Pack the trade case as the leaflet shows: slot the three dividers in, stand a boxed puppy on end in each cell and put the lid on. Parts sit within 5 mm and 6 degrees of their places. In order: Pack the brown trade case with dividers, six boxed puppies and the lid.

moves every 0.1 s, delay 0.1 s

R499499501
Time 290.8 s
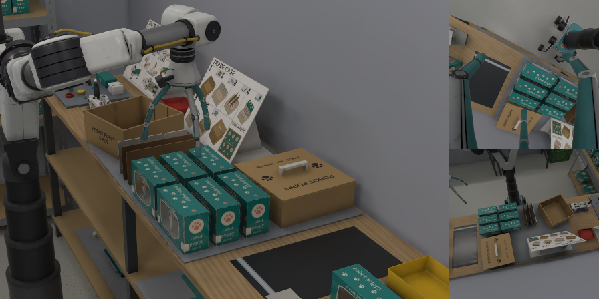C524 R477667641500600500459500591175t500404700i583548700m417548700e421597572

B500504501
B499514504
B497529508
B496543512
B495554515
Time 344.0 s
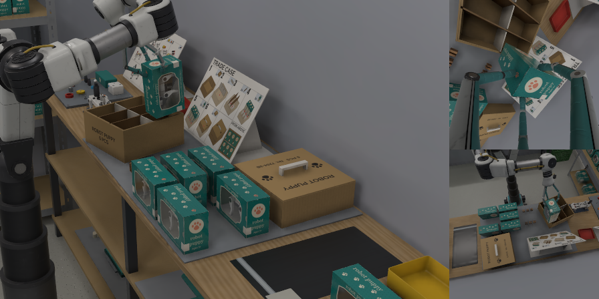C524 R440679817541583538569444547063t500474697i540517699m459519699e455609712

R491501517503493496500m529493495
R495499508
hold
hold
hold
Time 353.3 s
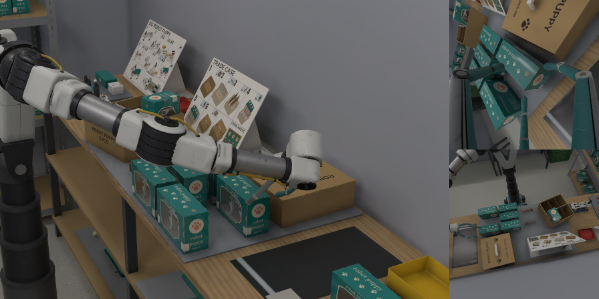C524 R528719674467571562533571437097t500445699i548528700m452528700e465653608

hold
R498498501
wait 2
R496505504500501500500e503501504
R494513507
R492523511
R491528513
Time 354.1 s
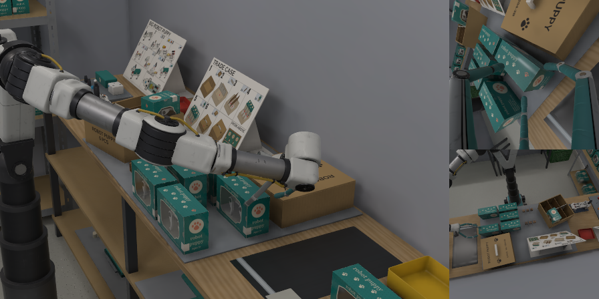C524 R527722676467571562533571437097t500445699i548528700m452528700e465653608

R491528514
R492523512
R494514508
R496506504
hold
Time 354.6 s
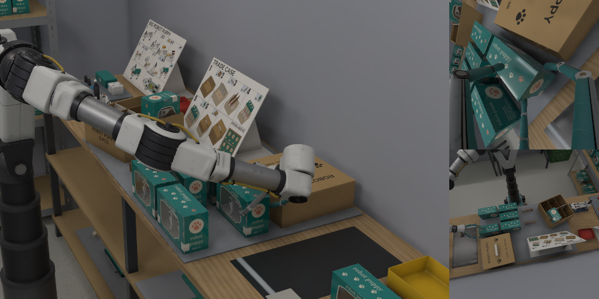C524 R525731680467571563533571437097t500445699i548528700m452528700e464657609

hold
hold
R498499501t500503500i498499500m502499500
Rt500508500i493496500m507496500
R498500501t500512500i490494500m510494500
Rt500512500i490494500m510494500
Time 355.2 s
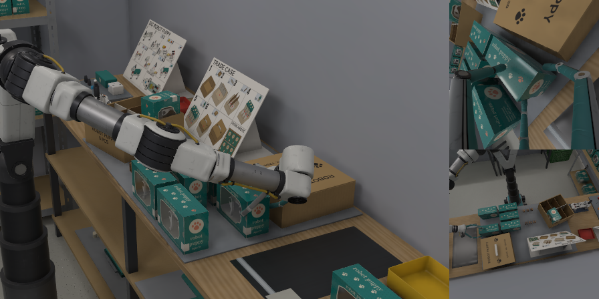C524 R525732680467571563533571437087t500451699i543525700m456526700e464658609

Rt500512500i501500500m498501500
Rt500512500i501502500
Rt500502499i492497499m508496499
R498497500t500502499i488494499m512493499
R498491499497500499500t500505498i487493498m513493498
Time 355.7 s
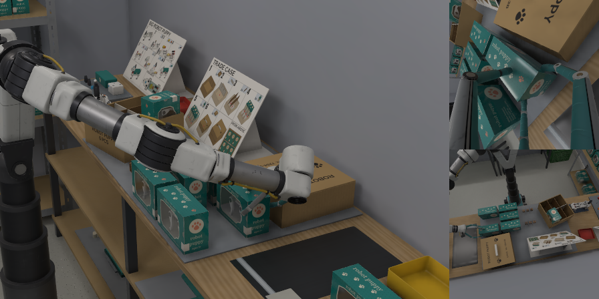C524 R525732680467571563533571437075t500464699i541523700m458524700e464658609

R498481499495500497500t500508499i487494499m513494499
R498465500490500495500t500508499i485494498m515494498
R497453501484500492500t500507499i483493498m516493498
R496444506475500487500t500507499i481492497m518492497
R493445510467500483500t500506499i480492497m521492497
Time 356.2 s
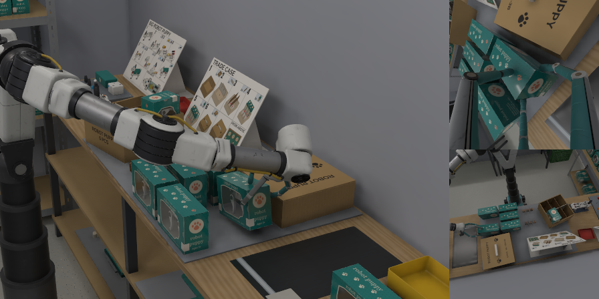C524 R525723680471579554537561430069t500469698i540520700m458521700e464651605

R492454512461500480500t500506499i478492496m523492496
R493462512459500479500t500506499i476492496m524492496
R495457510463500480500t500507498i474492495m526491495
R497444508470500483500t500508498i472492494m527491495e515465527
R497428506478500487500i471492494m529490494e511463524
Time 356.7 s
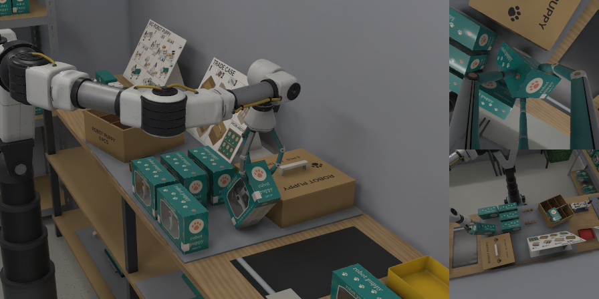C524 R524707681495600508546509412064t500474697i540518700m459520699e467636608

R495418506483500491500t500503500i469493494m531492494e508462522
R488416514487496493500t500501500i470495494m530494495e508463525
R478423525488491493500
R464441542490484493500m530495495
R452461556492478494500t500501500i470496494e507473532
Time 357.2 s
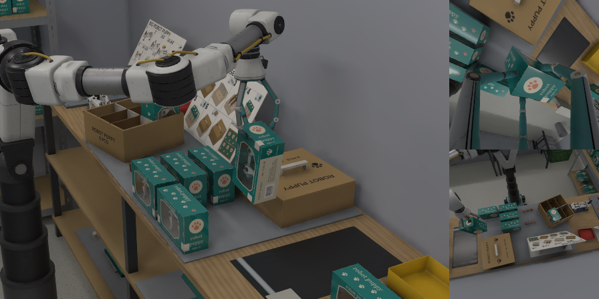C524 R521677685509599487550484415062t500476697i539518699m459519699e471621617

R444477565494474494500t500499500e507474537
R441485568494473495500e505470540
R439487569495472495500i470496494m531496494e503468544
R439488569495472495500e502471549
R439488569495472495500t500500501i470497494e501476553
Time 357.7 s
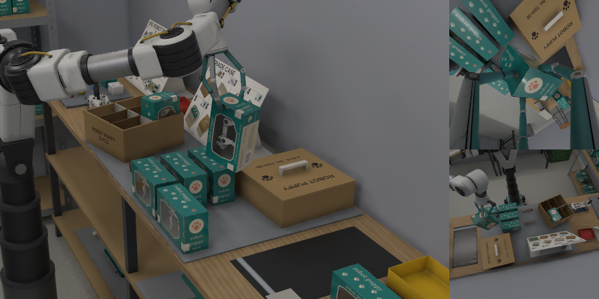C524 R501668710523596484574472439064t500474697i539519699m459520699e473609633

R439489568496472495500t500499501i469497494e500481557
R439489568496472495500e494473558
R439491568497472495500e489471559
R439492568497472494500i469497494m531496494e485472561
R439493568498472494500m532497494
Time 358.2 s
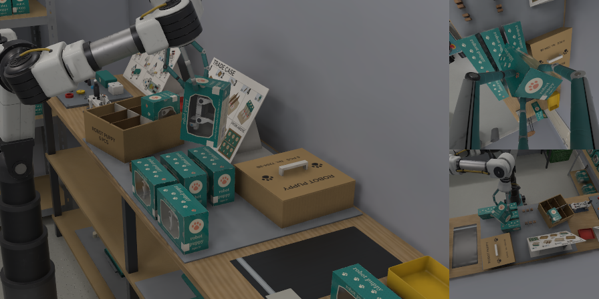C524 R478664738535593489589463474065t500473698i539519699m459520699e472598657

R440494567499472493500
R441495567499471493500
R440496566500471493500
R440497567500471493500
R440498567501472493500
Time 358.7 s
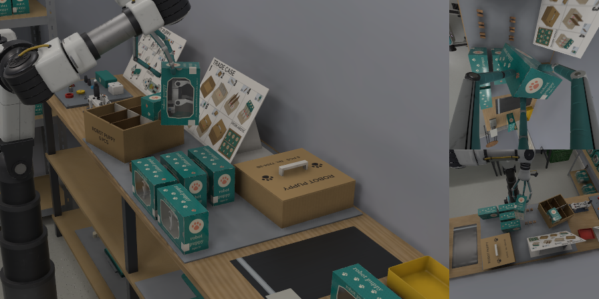C524 R456662765545589503588455510065t500473698i539519699m459521699e464591682

R440499567502472493500m531496494
R441499567502472493500
R441499566502471493500
R443499564502472493500
R445499562503473494500
